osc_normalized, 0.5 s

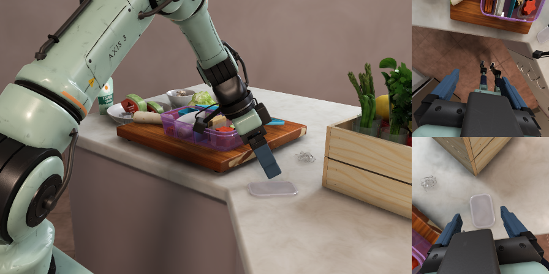R 535 -120 64, 35 -31 -89, -66 -75 0, 89. L 382 197 290, 0 0 -100, 0 -100 0, 94. Camera -221 -660 443, 69 65 -33, 69 -73 0

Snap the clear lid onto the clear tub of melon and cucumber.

[-0.011, -0.002, -0.094, -0.003, 0.001, -0.021, -0.66, 0.000, 0.000, 0.000, 0.000, 0.000, 0.000, -1.00]
